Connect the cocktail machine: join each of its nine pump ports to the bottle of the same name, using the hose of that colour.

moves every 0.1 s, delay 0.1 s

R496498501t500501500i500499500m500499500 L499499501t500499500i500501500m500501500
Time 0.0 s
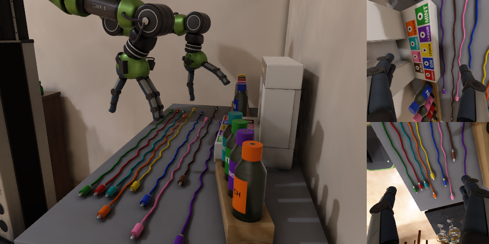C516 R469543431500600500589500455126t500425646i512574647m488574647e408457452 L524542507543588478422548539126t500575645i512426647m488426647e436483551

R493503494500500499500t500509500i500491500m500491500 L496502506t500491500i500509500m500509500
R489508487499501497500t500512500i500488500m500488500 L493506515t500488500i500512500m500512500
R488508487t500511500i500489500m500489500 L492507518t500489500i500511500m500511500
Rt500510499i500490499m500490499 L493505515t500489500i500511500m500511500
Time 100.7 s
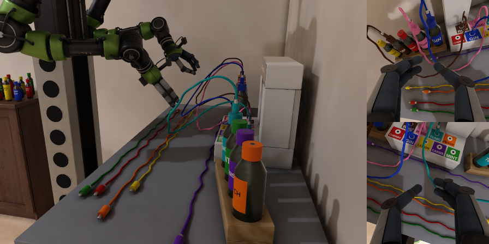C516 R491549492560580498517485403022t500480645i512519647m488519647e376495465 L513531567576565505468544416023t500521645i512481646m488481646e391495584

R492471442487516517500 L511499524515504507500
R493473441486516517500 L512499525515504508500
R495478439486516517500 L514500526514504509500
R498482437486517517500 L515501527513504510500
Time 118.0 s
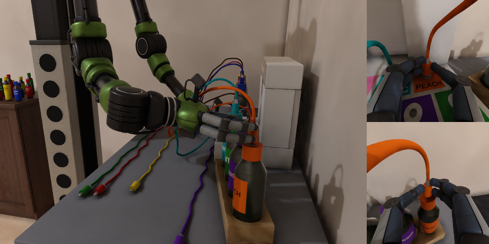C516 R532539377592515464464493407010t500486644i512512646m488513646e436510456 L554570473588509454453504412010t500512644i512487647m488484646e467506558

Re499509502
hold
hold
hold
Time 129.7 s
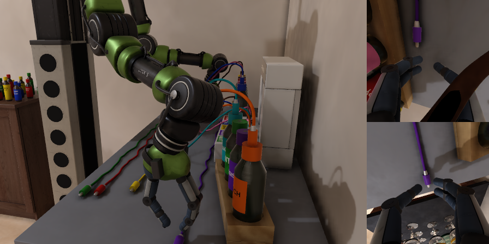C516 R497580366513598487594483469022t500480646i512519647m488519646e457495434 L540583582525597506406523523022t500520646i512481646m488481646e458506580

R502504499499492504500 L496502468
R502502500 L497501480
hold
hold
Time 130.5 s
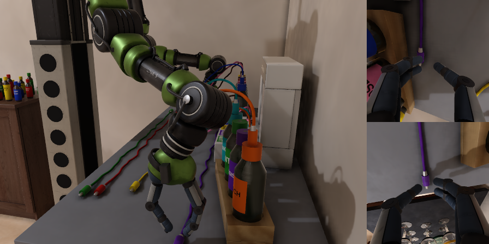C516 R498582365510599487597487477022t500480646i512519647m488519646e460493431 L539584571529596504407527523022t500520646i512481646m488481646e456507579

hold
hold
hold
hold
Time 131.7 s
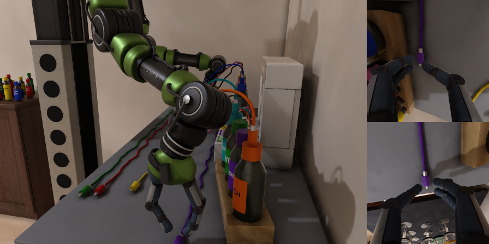C516 R498582365510599487597487477022t500480646i512519647m488519646e460493431 L539584571529596504407527523019t500498639i512461647m488461647e456507579

hold
Li500499500
hold
hold
hold
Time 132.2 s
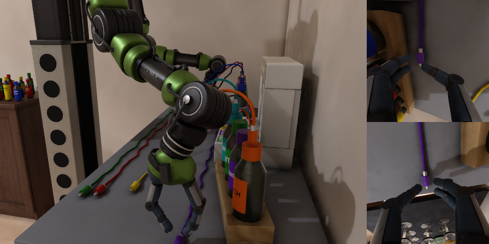C516 R498582365510599487597487477022t500480646i512519647m488519646e460493431 L539584571529596504407527523022t500496639i512457647m488458647e456507579

R499506504500500502500 L501507497
R499513506501500504500 L503513494
R500519506501500505500 L503519494500499499500
R501520504501500504500 L502520496
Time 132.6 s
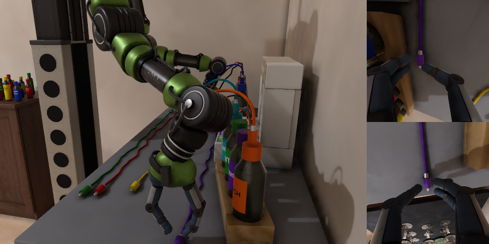C516 R498584366508599488597490477022t500480646i512519647m488519646e461492431 L539586570529596504406527523022t500496639i512457647m488458647e457507579

R500518503 L500519499
R499514502 L499516500500499500500
R499508502500499501500 L498511501
hold
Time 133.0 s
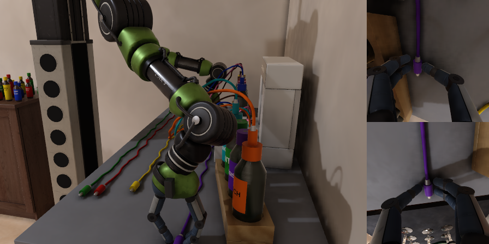C516 R498590367505599489597492477022t500480646i512519647m488519646e466486425 L540591570529596504406528522022t500496639i512457647m488458647e459506578

R499502502 L499502501
R499502501500500500500
hold
Lt500501501
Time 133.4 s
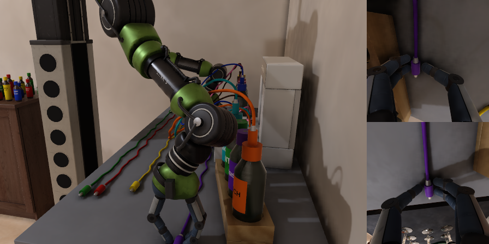C516 R498590367504599489597494478021t500481645i512519647m488519646e468484424 L539593570529596504406527521021t500496638i512457647m488458647e460506578

hold
Lt500502502
Lt500497498i500508500m500508500
Lt500490493
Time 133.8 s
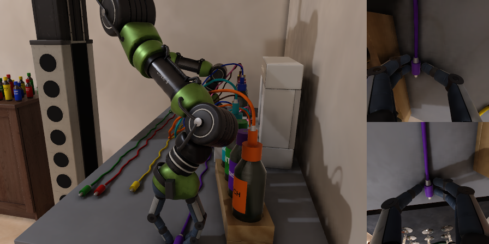C516 R498590367504599489597494477022t500480645i512519647m488519646e469483423 L540593570529596504406527521021t500496638i512457647m488458647e460506578

Rt500499501 Li500508500m500508500
Li500505500m500507500
Rt500498501 Lt500495496i500508500m500509499
Li500509499
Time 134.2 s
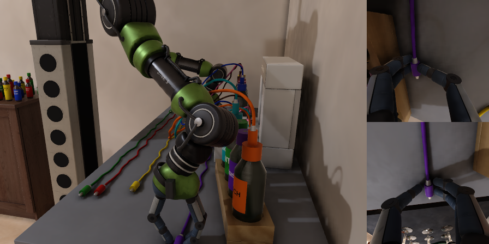C516 R498590367504599489597494477022t500480645i512519647m488519646e469483423 L540593570529596504406527521009t500489634i512463647m488462647e460506578

Lm500509499
Li500509499
hold
hold
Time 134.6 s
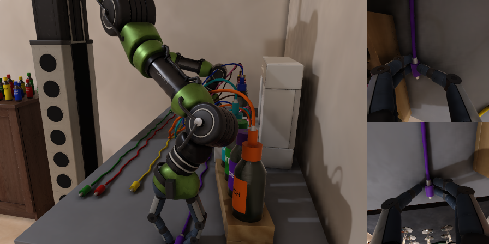C516 R498590367504599489597494477022t500480645i512519647m488519646e469483423 L540593570529596504406527521008t500489633i512464647m488463647e460506578

hold
Rt500505500i500495500m500495500 L499501500t500517511i500504499m500504499
R499503501 Lt500513510i500508499m500507499
Ri500495500 Lt500507505i500510498m500509498
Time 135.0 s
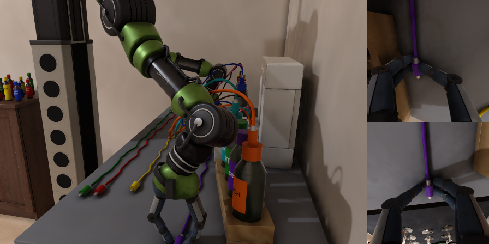C516 R498590367504599489597494477019t500481646i512517647m488518646e469483423 L540593570529596504406528521013t500495638i512465647m488465647e460506578

Rt500505500i500495500m500495500 Lt500499500i500506499m500505499
R500503501t500500501i500495500m500495500 L499503501t500496498i500506499m500506499
Rt500504499i500497499m500498499
Rt500508497i500495498m500495498
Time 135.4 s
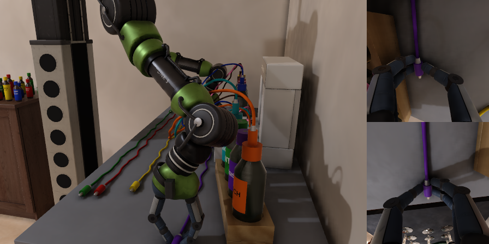C516 R498590367503599489597494477014t500483646i512513647m488514647e469483422 L540593570529596504406528521011t500496639i512468646m488467646e460506578

Rt500512494i500493496m500493496 Lt500496498
Rt500511496
Rt500511496i500492497m500492497 L499501500
R500497502 L499497500
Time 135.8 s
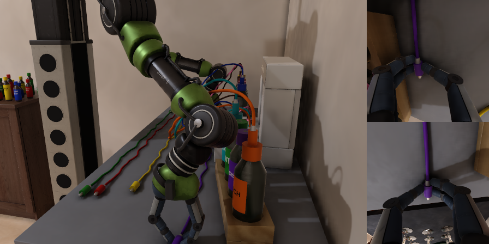C516 R498591366504599489597494478011t500485644i512513646m488514646e469483422 L540593570529596504406528522011t500495639i512468646m488467646e460506578

R500492502500500498500 L498492500
R500486504499500497500m500491497 L497486499
R499480505499500496500t500508497i500493497m500492497 L495482497t500500501i500503500m500503500
R498478508499500496500t500506499i500494498m500493498 L492480496
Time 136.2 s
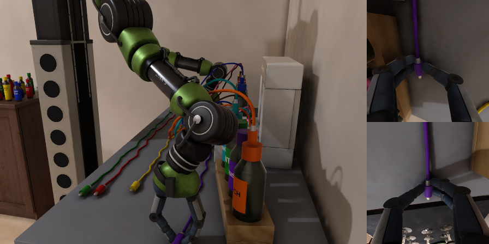C516 R499589367505599488597492478011t500486644i512513646m488514646e466487426 L539590569529596505406527521011t500496639i512468646m488467646e459506578

R499479509499500496500 L491481495t500498499i500504500
R500485508 L493486496t500495497m500504500
R500491505t500507497m500494498 Lt500493496i500505500
hold
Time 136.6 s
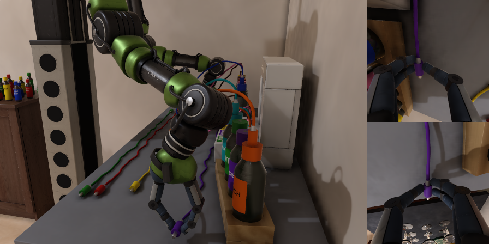C516 R499583369509599487597488478011t500485645i512513646m488514646e460494434 L537585568529596505406527521012t500496640i512468647m488467647e455507579

Li500506499m500506499
hold
Lm500507499
hold
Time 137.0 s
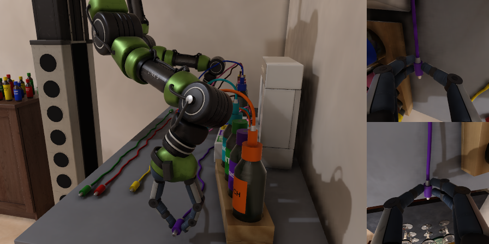C516 R499583369509599488597488478011t500485645i512513646m488514646e459494435 L537585568529596505406527521011t500495639i512468647m488467647e455507579

hold
hold
hold
hold
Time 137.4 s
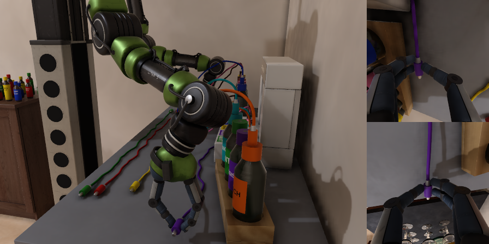C516 R499583369509599488597488478011t500485645i512513646m488514646e459494435 L537585568529596505406527521011t500495639i512468647m488467647e455507579

hold
R488499507502501497500 L482497505499505501500
R475499513504501494500 L463494509499511503500
R461499520505502491500 L443492513498517506500
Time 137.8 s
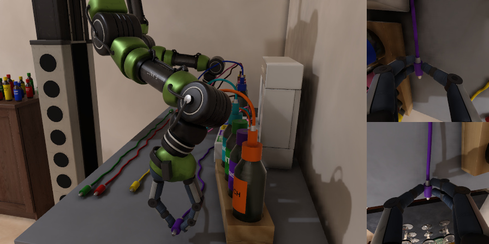C516 R498583369510599488597488478011t500485645i512513646m488514646e459495435 L537585568529596504406527522011t500495639i512468647m488467647e454507579

R452499525506502489500 L433491516497521508500
R448498528505502488500 L429491517495524509500
R448498529505502488500 L430492517493526510500
R452498529504502488500 L436493516491527510500
